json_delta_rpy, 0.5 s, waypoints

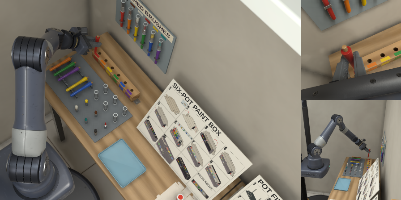R 581 311 143, 79 -17 -59, -21 -98 0, 14. Base. Camera 8 -443 1509, 37 27 -89, 74 -66 11

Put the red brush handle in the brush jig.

{"arm": {"position": {"x": 12.8, "y": -2.3, "z": -27.8}, "rotation": {"roll": -1.4, "pitch": -6.7, "yaw": 0.6}, "grip": 0.00}, "base": {"forward": -0.2, "left": 0.3, "turn_left": 0.0}}
